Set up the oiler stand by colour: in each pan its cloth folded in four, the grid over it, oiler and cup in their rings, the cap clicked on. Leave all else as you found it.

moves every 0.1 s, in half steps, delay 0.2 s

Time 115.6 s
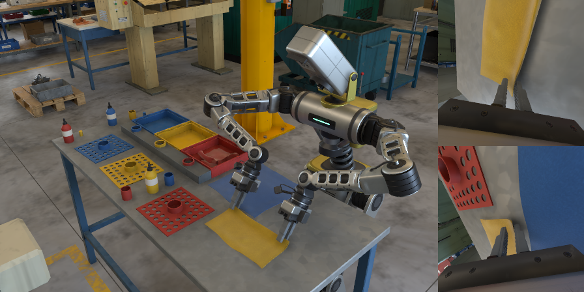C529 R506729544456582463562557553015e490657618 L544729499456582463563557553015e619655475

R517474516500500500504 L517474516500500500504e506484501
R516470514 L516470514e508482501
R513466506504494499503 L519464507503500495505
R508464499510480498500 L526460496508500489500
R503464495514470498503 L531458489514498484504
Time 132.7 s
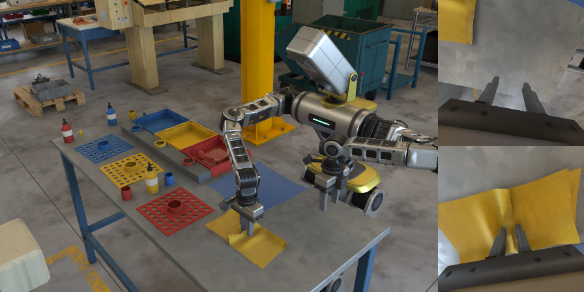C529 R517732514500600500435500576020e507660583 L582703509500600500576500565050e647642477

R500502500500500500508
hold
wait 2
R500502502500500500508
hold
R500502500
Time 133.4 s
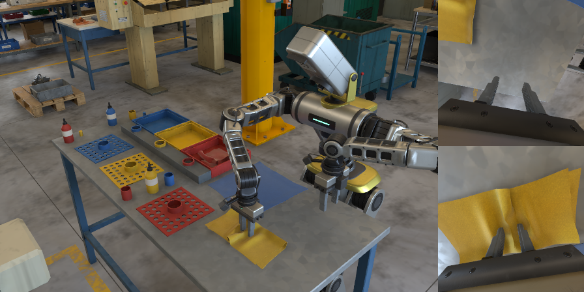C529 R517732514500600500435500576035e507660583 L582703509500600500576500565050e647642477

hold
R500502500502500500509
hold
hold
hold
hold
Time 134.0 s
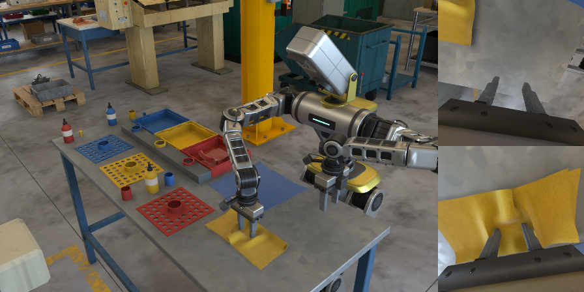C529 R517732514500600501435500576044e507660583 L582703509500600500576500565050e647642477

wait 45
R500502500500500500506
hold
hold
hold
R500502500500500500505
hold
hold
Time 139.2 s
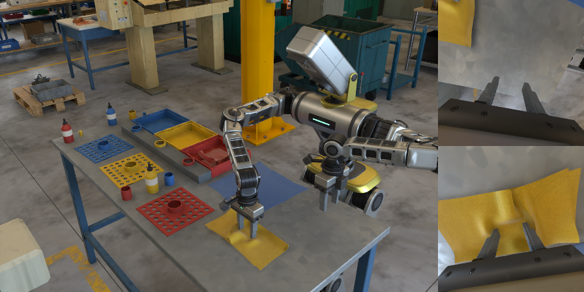C529 R518732514500600500435500576054e507660583 L582703509500600500576500565050e647642477

hold
R498498500
R498490500
R498482498500500500503
R493478495
R488478490500500500507
R486484486
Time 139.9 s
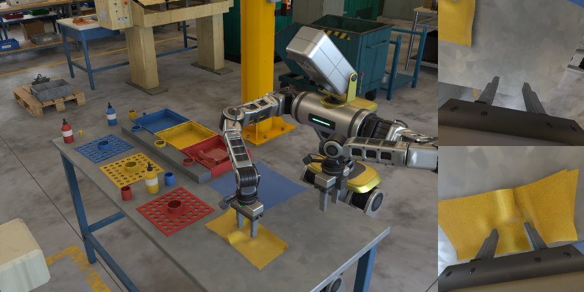C529 R517730514500600500435500576057e507659583 L582703509500600500576500565050e647642477

R488490488500500500504
R491492491
R493496495
hold
hold
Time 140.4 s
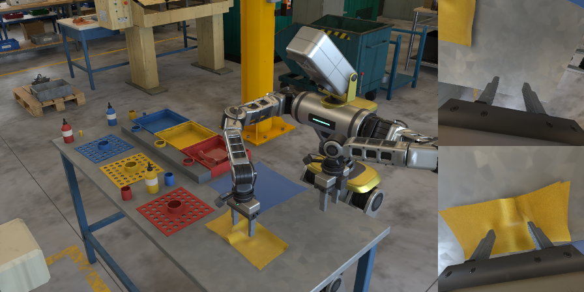C529 R514726511500600501435500576068e509658581 L582703509500600500576500565050e647642477

R500500500
hold
R495500497500500500503
R489500492
R484500486500500500503
R477502481
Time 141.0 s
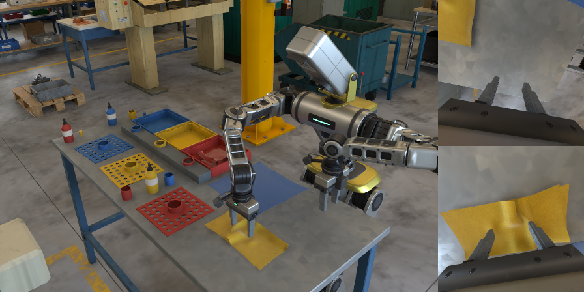C529 R513726510500600501435500576071e510659581 L582703509500600500576500565050e647642477

R477508483
R482516489
R491520493
R495518497
R500514500
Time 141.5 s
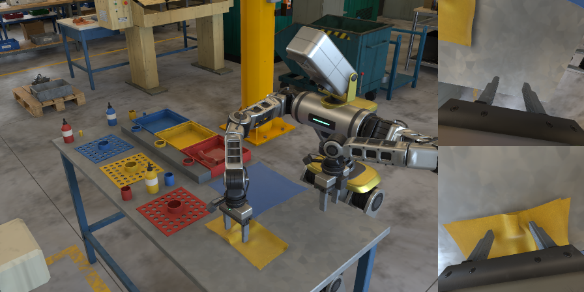C529 R508729506500600501435500576074e513662577 L582703509500600500576500565050e647642477

R500510500
R500508500
R500508500
R500508500
hold
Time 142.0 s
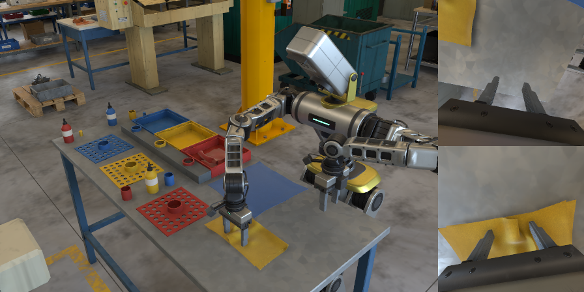C529 R508732506500600501435500576074e514664577 L582703509500600500576500565050e647642477

R500502500500500500506
hold
hold
hold
R500502500500500500508
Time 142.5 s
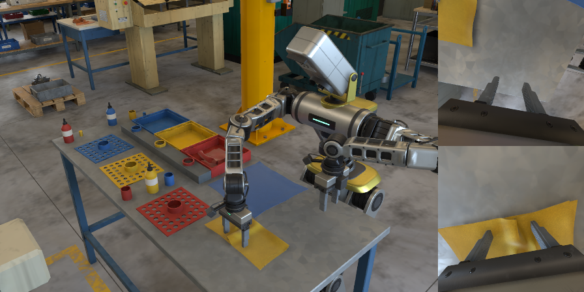C529 R508732506500600500435500576080e514664577 L582703509500600500576500565050e647642477

hold
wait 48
R500502500500500500507
hold
hold
hold
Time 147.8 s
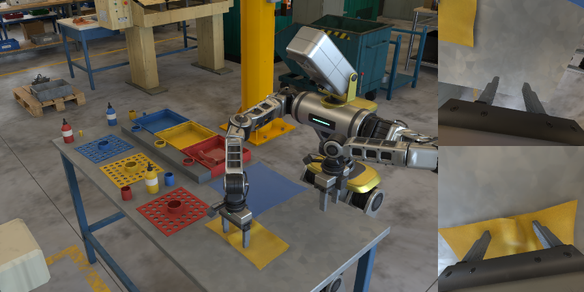C529 R508732506500600500435500576095e514664577 L582703509500600500576500565050e647642477

R500502500500500500507
hold
hold
hold
R500502500500500500507
hold
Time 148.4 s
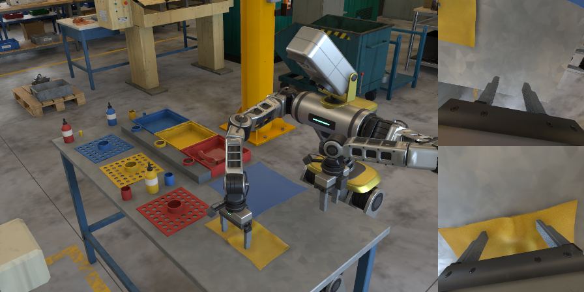C529 R508732506500600500435500576101e514664577 L582703509500600500576500565050e647642477

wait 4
R500498500
R500490500
R502482502500500498495
R507474505500500500496
R511476508500500500480
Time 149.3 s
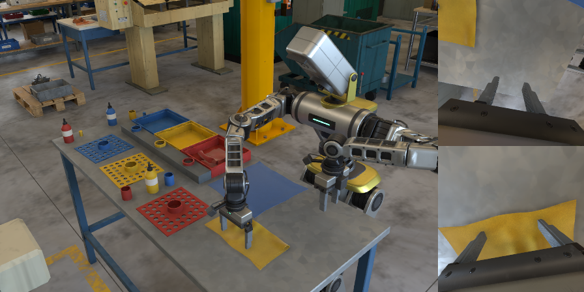C529 R508730506500600500435500576108e513662577 L582703509500600500576500565050e647642477

R514480512
R514486510500500500477
R511492508
R509496505
hold
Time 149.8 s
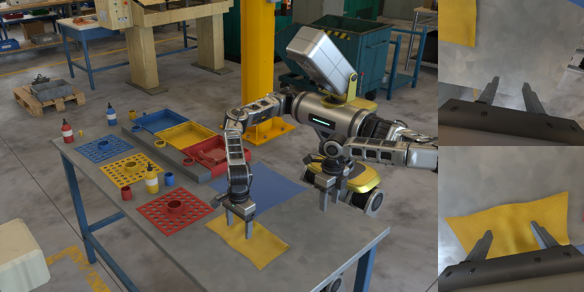C529 R511725509500600500435500576080e510659580 L582703509500600500576500565050e647642477

hold
hold
R505504505500500500490
R511510508500500500482
R509516509
R507522507
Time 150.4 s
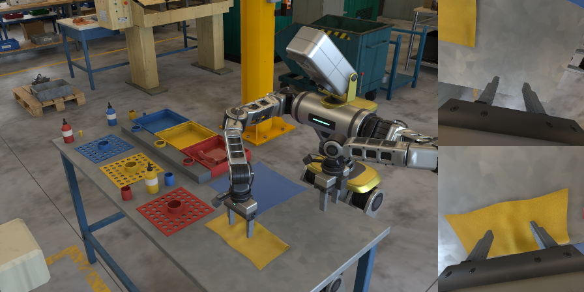C529 R513725510500600500435500576062e509658581 L582703509500600500576500565050e647642477

R505520503
R502516500
R500512500
R500510500
R500510500
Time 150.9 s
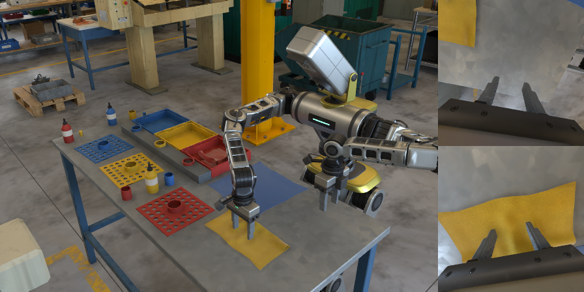C529 R514730511500600500435500576062e509661581 L582703509500600500576500565050e647642477

R500510500
R500508500
R500506500
hold
R500506500502500500493
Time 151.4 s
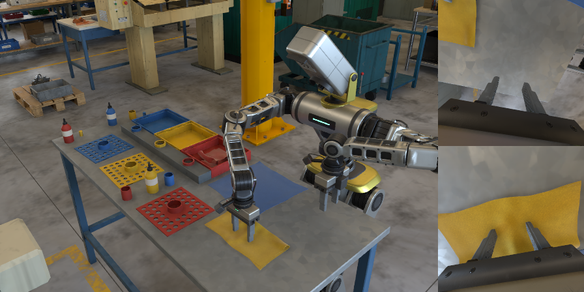C529 R514732511500600500435500576062e509662581 L582703509500600500576500565050e647642477

hold
hold
hold
R500508502500500500496
hold
hold
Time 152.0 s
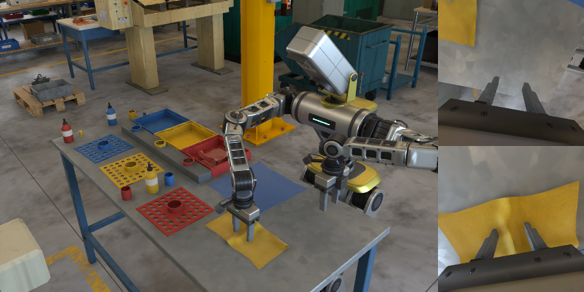C529 R514732510500600500435500576051e509662581 L582703509500600500576500565050e647642477

R500506502502500500494
hold
hold
hold
R500508502500500500495
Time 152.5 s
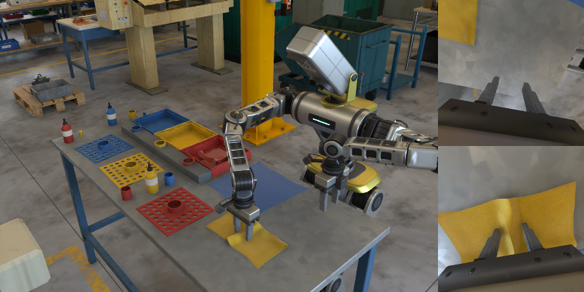C529 R514732510500600500435500576045e509662581 L582703509500600500576500565050e647642477

hold
hold
hold
R500508500500500498495
hold
hold
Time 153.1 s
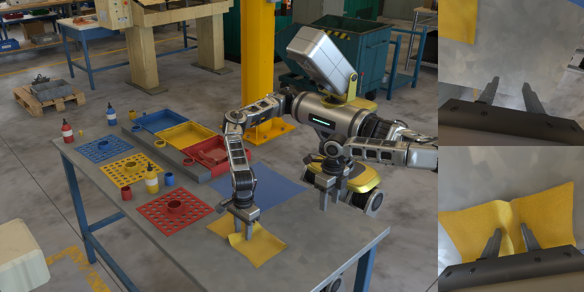C529 R514732511500600500435500576036e509662581 L582703509500600500576500565050e647642477

hold
hold
hold
R500508502500500500494
hold
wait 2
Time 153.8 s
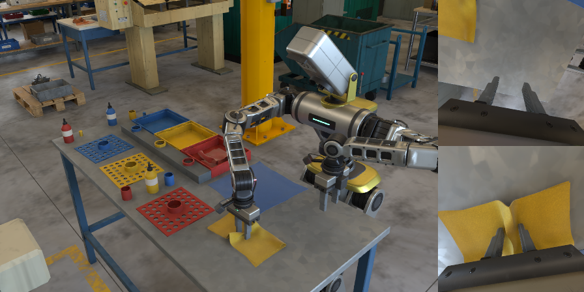C529 R514732511500600500435500576030e509662581 L582703509500600500576500565050e647642477

R500508500502500500496
hold
hold
hold
R498508502500502500494
hold
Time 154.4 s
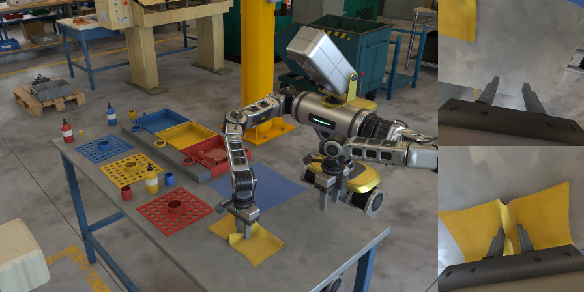C529 R514732510500600500435500576026e510662581 L582703509500600500576500565050e647642477

R500508502500500500500
hold
R500508500500500500494
hold
hold
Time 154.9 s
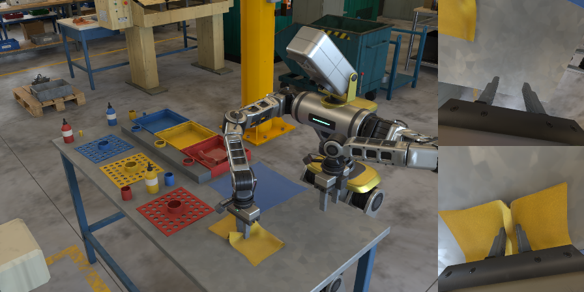C529 R514732511500600500435500576016e509662581 L582703509500600500576500565050e647642477

hold
R500508502500500498495
hold
R500508500
hold
R500508500502500500494
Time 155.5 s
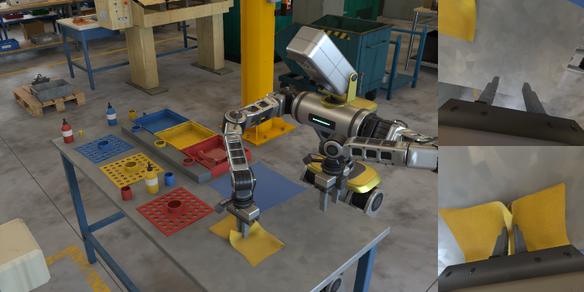C529 R514732511500600500435501576011e509662581 L582703509500600500576500565050e647642477

R500508500502500500494
R502508500500500500500
hold
R500508502
hold
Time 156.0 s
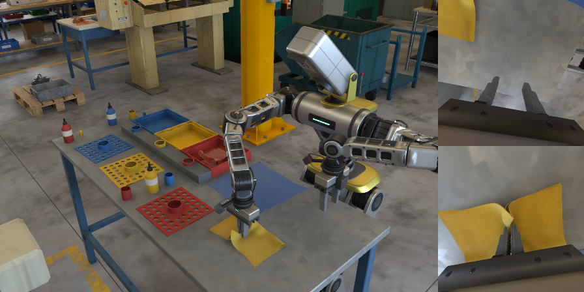C529 R514732510500600500435500576004e509662581 L582703509500600500576500565050e647642477

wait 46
R500502502
R500494502
R500480500
R500466500e500472500
R500458500e500468500
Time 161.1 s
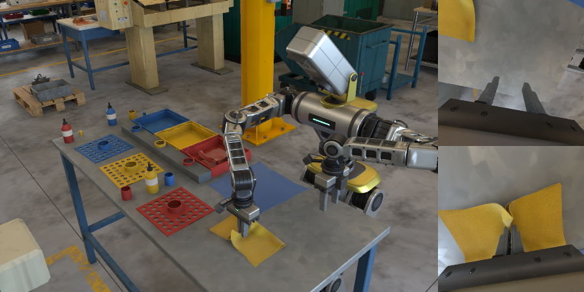C529 R514731511500600500435500576003e509661581 L582703509500600500576500565050e647642477

R500454500e499472504
R500452500e499476504
R500450500
R500452502
R499452504
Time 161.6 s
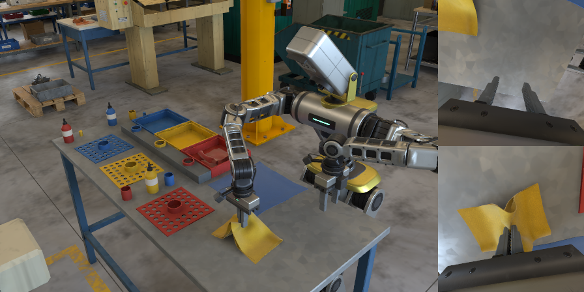C529 R514719511500600500435500576003e509653582 L582703509500600500576500565050e646641477

R499452506
R499452508
R500454510
R500454510
R500454510
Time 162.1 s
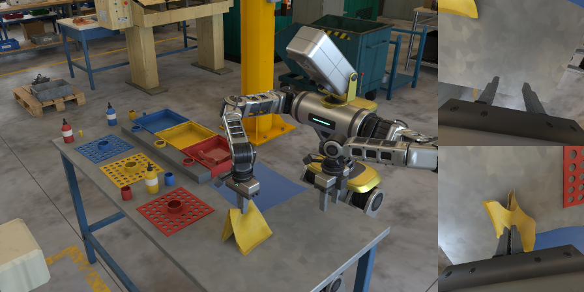C529 R514705512500600500435500576003e508646585 L582703509500600500576500565050e646641477

R500456510
R500460510
R500468510
R499476508
R499482504
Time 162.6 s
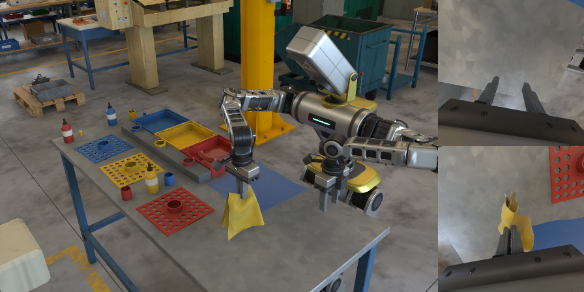C529 R514694515500600500435500576003e507641587 L582703509500600500576500565050e646641477

R500488502
R500494502
hold
hold
hold
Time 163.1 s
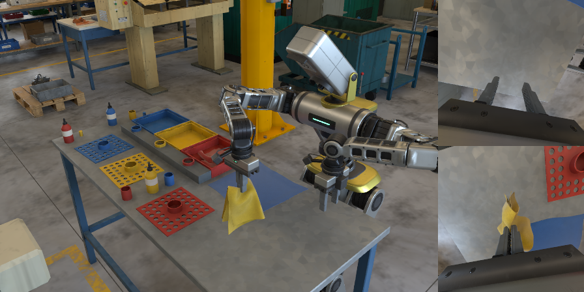C529 R514690516500600500435500576003e507639588 L582703509500600500576500565050e646641477

hold
hold
hold
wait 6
R497496517
R493490533
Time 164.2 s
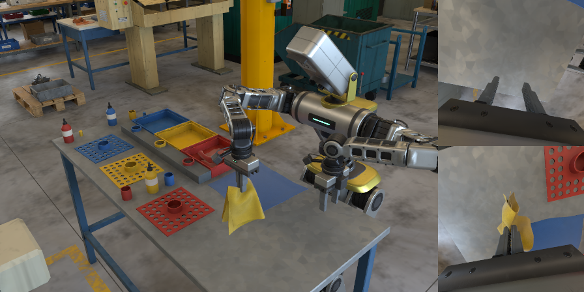C529 R514690516500600500435500576003e507639588 L582703509500600500576500565050e646641477

R488484553500504500500
R486480565500508500500
R486478575500516500500
R484478581502524500500e474480579
R481482584502528500500e477484583
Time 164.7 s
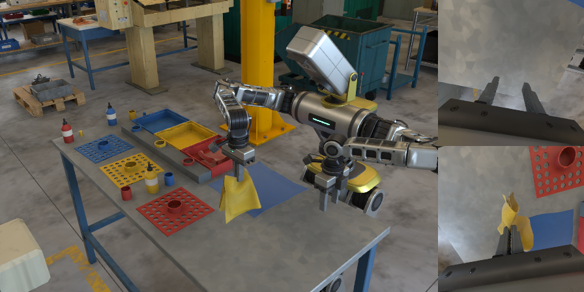C529 R511686531500600500440500580003e500636603 L582703509500600500576500565050e647641476

R481488586502528500500e479490584
R481492586500526498500e483496584
R479496584500526498500
R479498584502528500500
R479500586502528500500
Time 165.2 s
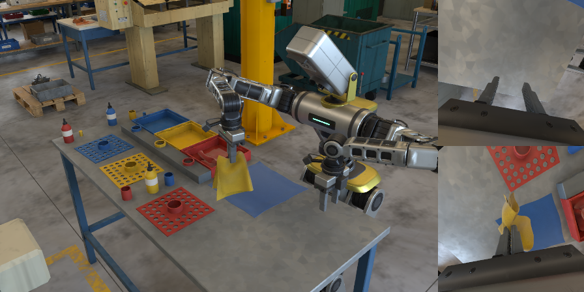C529 R505683555500600499462501593003e494634626 L582703509500600500576500565050e647642476

R479500586502528500500
R477500585502526500500
R477500585502526500500
R479500584502528500500e515520583
R479498586500528500500e521522582
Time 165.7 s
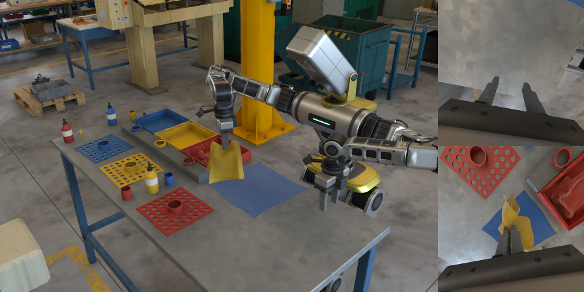C529 R499683578500600500488500599003e495639650 L582703509500600500576500565050e647641476

R479498584500526500500e525526579
R477500585502526500500
R477500585502528500500
R479500586502528500500
R479500586502526500500
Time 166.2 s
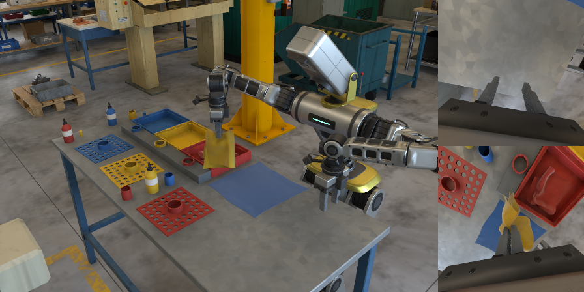C529 R493683602500600500514500599003e502647671 L582703509500600500576500565050e647641476

R479500584500526500500
R480500578500526500500
R486500555502518502500
R492500530502508502500
R494498515502504500500
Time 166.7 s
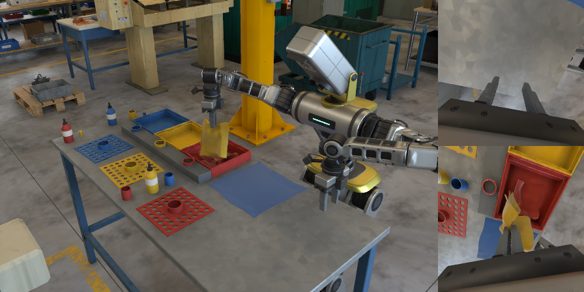C529 R488683623500600500536500593003e511658684 L582703509500600500576500565050e647641476

R496500513500506500500
R496500515500506500500
R496500515500504500500
R496500515500504500500
R496500515502506500500e507504507
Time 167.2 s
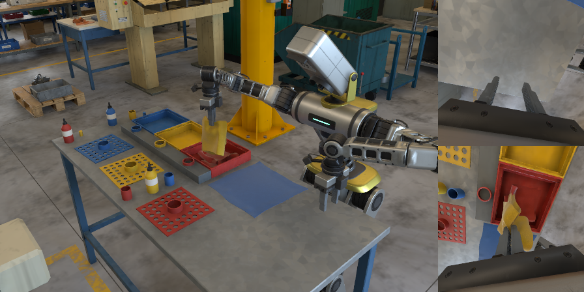C529 R487683627500600500541500591003e513660686 L582703509500600500576500565050e646641477

R495498517502506500500e507502507
R495498517500504500500e507504507
R495500519500506500500e516492514 Le500500502
R490502542500514500500e530490526 Le500500502
R483500572500524500500
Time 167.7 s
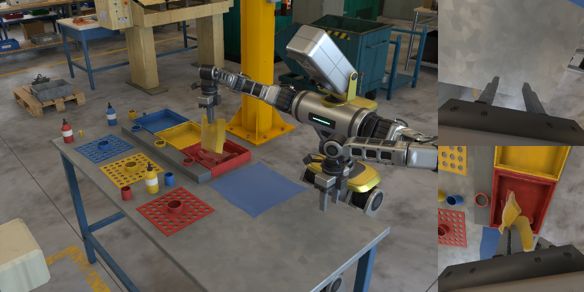C529 R485683631500600500545500589003e515660689 L582703509500600500576500565050e646641476

R476496595500530502500
R478496593500528502500e556486534
R477500585502526500500e553474528
R479502584502526500500e552462524
R479500586500526500500e549458519
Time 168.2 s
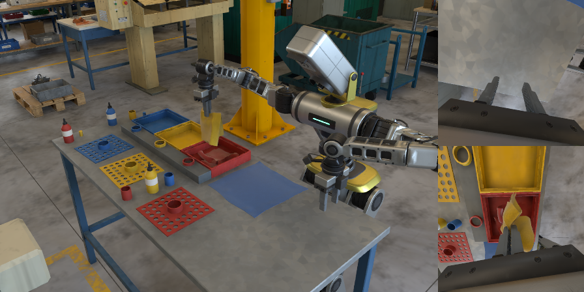C529 R480683653500600500565500576003e529656698 L582703509500600500576500565050e647641477

R479498586500522500500e545454513
R479502586502514500500e539450506
R479502584e533450501
R481502586500500502500e522470501
R483506586e514488502
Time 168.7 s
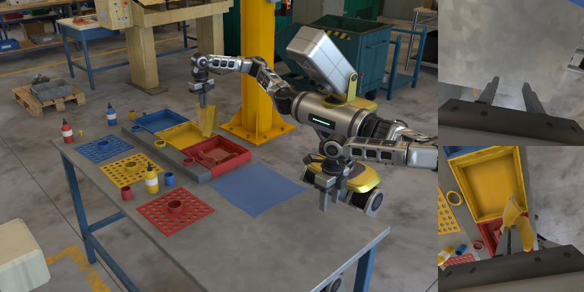C529 R474683677501600500576499565003e540644700 L582703509500600500576500565050e647641477

R484512581
R486516575
R487524559
R488532540
R491532522
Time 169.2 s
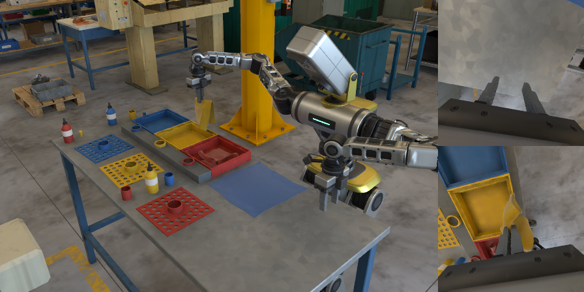C529 R470687698500600499576500565003e541643701 L582703509500600500576500565050e647641477

R495528507
R498516498
R500506498
hold
hold
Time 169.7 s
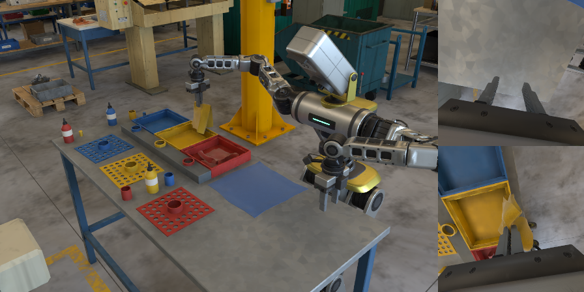C529 R468693700500600500576500565003e540644701 L582703509500600500576500565050e647641477

hold
R497506496
R495516495
R491526491
R486530488
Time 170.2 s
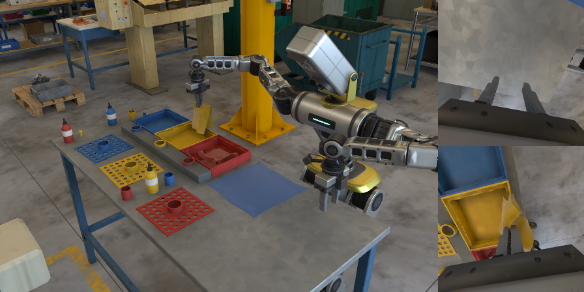C529 R468694700500600500576500565003e540644701 L582703509500600500576500565050e647641477

R481532485
R479532483
R477530479
R475528480
R474528478502500500500
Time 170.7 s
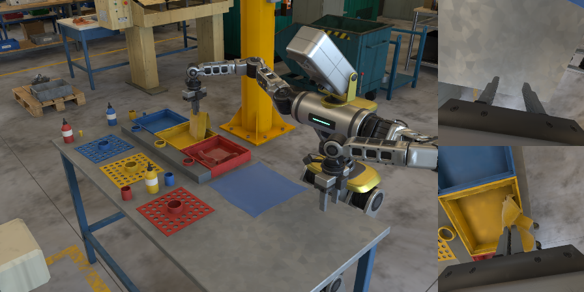C529 R463703695500600500576500565003e535647699 L582703509500600500576500565050e646641477

R474528478504500497500
R474528478503500495500
R474528478505500493500
R474528478507500493500
R474528478507500493500
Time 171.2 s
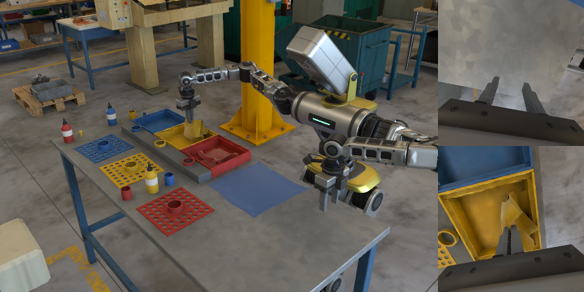C529 R456711689504600503576495565003e525651695 L582703509500600500576500565050e647641477

R474528478507500495500
R474526478507500495500
R475526480505500493500
R475528480505500493500
R472528478507500493500
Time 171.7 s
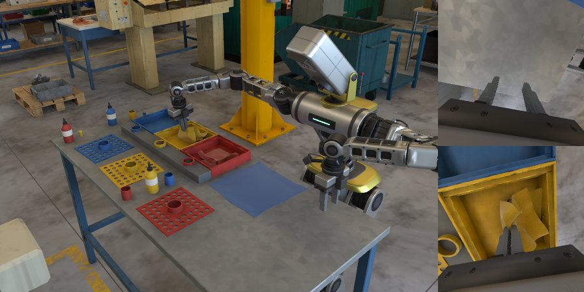C529 R449718683511599509575486564003e514659688 L582703509500600500576500565050e647641477

R472528478507500493500
R476528477507500493500
R477524481505500495500
R479520483505500495500
R484518486
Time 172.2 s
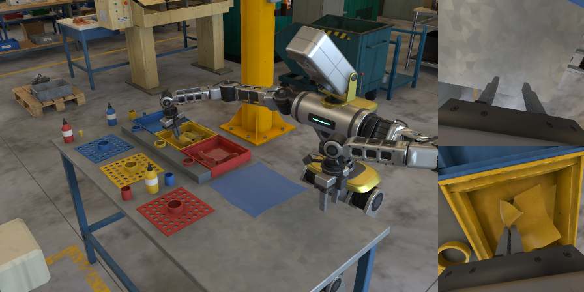C529 R442726677517597514574478563003e504668676 L582703509500600500576500565050e647641477

R488514490504500497500
R491508493504500497500
R495506495
hold
R500500502
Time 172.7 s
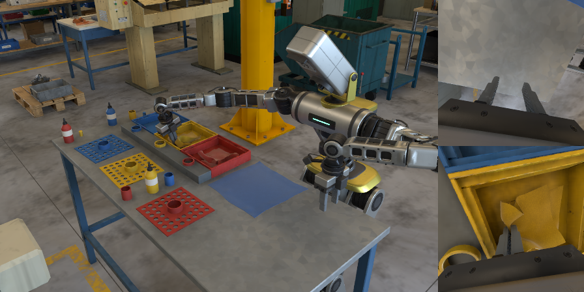C529 R439729675520596517574474562003e500671669 L582703509500600500576500565050e647641477

hold
hold
hold
R500500500500500500511
hold
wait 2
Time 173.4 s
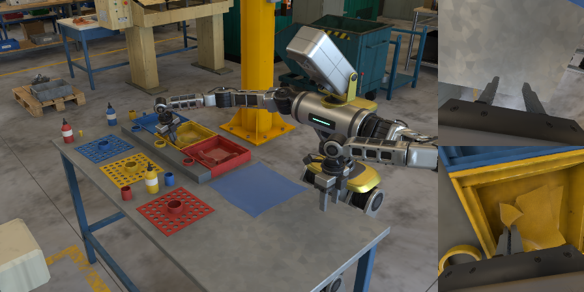C529 R439729675520597517574474562014e500671669 L582703509500600500576500565050e646641477

R498494498
R495484497
R493470493
R491456491
R495446493498500500500
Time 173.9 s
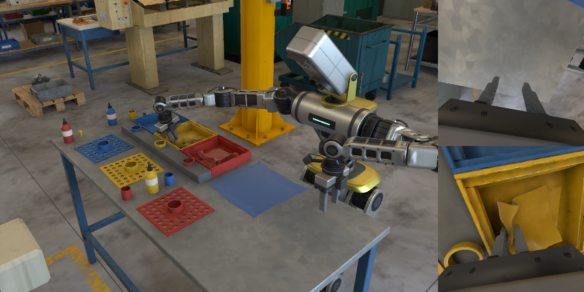C529 R438725674520597517574474562014e499670668 L582703509500600500576500565050e646641477

R505442493496500503500
R515442494495500507503
R525444492491500509500
R533448491490500512514
R541454488490500512500
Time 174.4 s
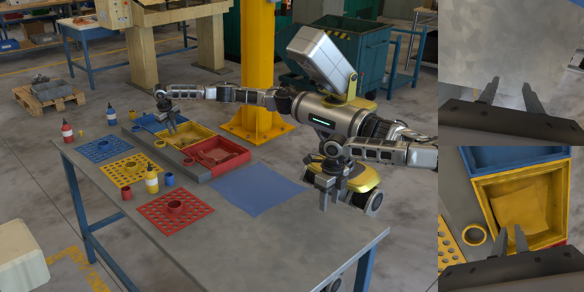C529 R440710672515598513575480564017e503665675 L582703509500600500576500565050e646641477

R546462485490500512510
R550472484489500510500
R550482484489500508507
R542488485491500507500
R533492489493500507503e537488527
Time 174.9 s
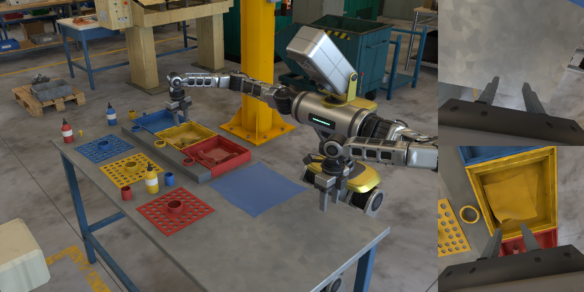C529 R452700668504600504576494565047e517657690 L582703509500600500576500565050e646641477

R523494492495500505500
R513496494
R508500497
hold
hold
